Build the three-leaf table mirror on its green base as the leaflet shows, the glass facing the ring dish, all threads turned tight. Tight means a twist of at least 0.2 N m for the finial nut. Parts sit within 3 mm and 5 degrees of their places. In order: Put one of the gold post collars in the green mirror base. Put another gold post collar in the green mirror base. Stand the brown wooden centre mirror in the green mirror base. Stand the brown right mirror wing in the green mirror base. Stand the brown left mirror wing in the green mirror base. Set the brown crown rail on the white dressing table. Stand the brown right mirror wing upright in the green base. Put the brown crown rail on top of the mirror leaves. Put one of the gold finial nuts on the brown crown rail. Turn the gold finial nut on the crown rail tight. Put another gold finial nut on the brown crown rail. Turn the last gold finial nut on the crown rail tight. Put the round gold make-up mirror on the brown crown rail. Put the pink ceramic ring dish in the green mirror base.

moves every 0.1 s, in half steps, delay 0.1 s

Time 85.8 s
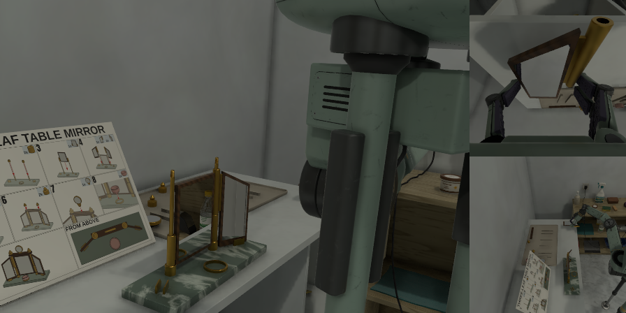C512 R576592590449581529447497416095e593530484

R551520489
R525512494
hold
hold
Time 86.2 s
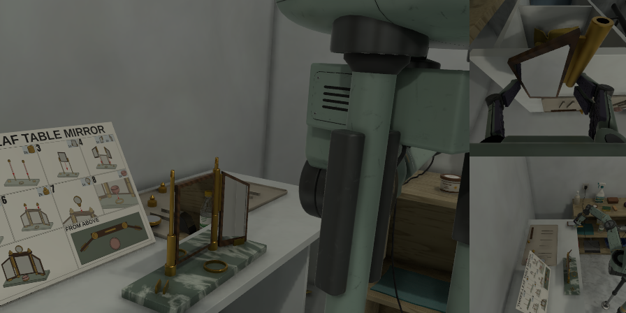C512 R583594589450582529447497416095e593533484

hold
hold
R500508500
R501516498499500502500
R499526497
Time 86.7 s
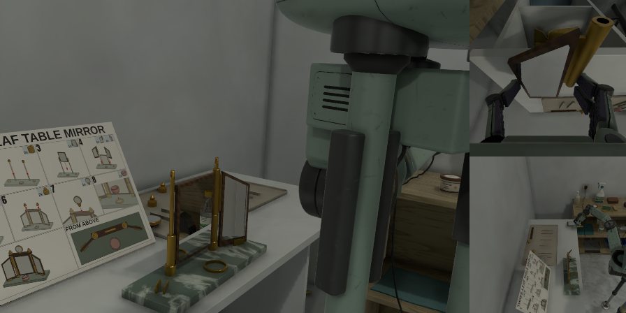C512 R583595589450582528447497416095e593534484

R499528497499502502500
R499522497
R501514498500500500517
hold
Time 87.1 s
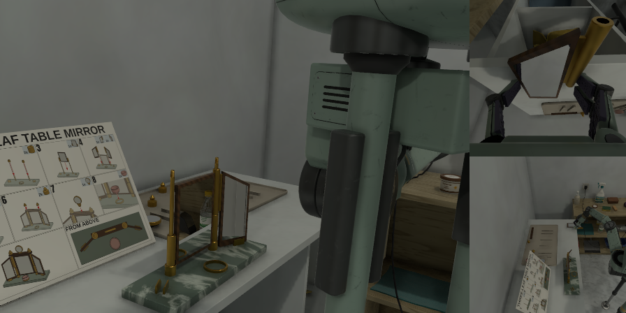C512 R583600588449581529446496416095e594536484

hold
hold
hold
hold
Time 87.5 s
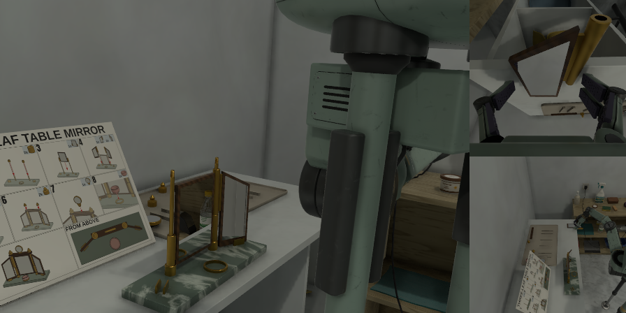C512 R583601588449581528446496416112e594536484

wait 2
R504488499
R509472499504498499460
R518452498513488500460
R527440495521480501460
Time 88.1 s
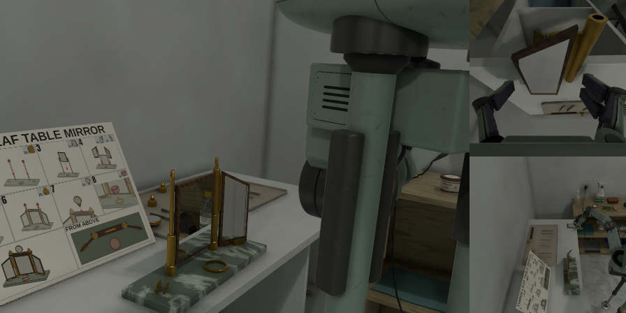C512 R584597588449581529447498415109e595534483

R540438495533470502460
R551444493544462501460
R562466488553460500460
R567486486559460500460
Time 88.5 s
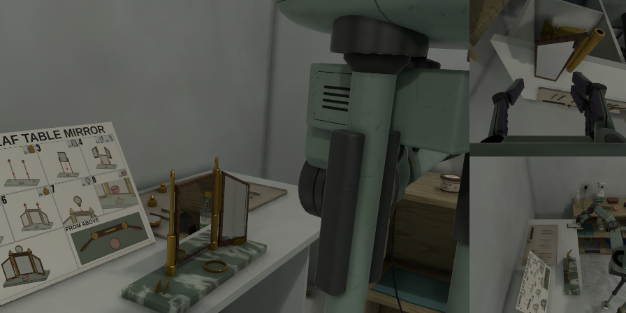C512 R593585587441572536468521408076e600535479

R566508482564466500463
R561522480566472499500
R556536476572478496500
R545546476574484495500e545574442
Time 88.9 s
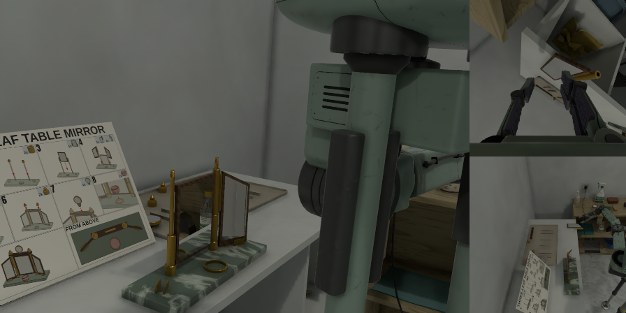C512 R606587583432552551489561422039e609548470

R525554477574492495500
R508556479575496493500
R489552483572502494500
R474546489563504495500
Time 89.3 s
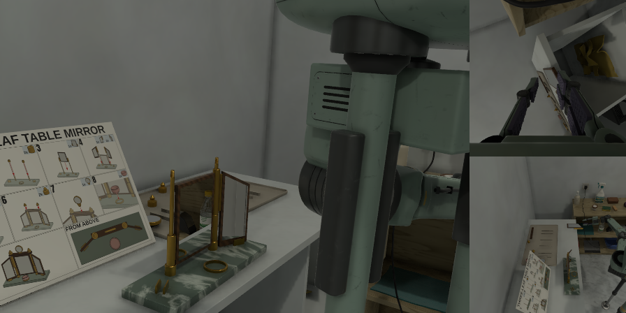C512 R611598578430524567496593463034e615567457

R469536493550506497500
R472524494537504499500
R484510498520502499500
hold
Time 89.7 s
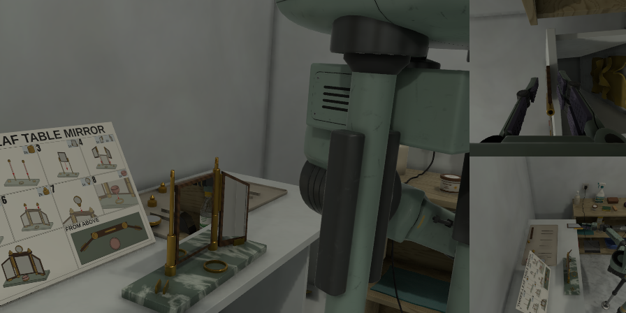C512 R605604577432502574497600495034e612580451

hold
hold
hold
R492500504
R486500510
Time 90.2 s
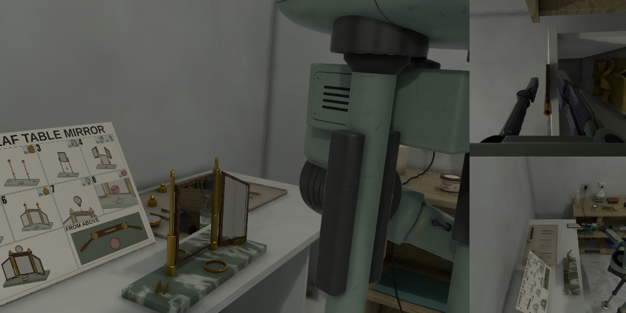C512 R605604577432501574498600496034e612580452

R477502517
R473502522
R470500523
R473500522
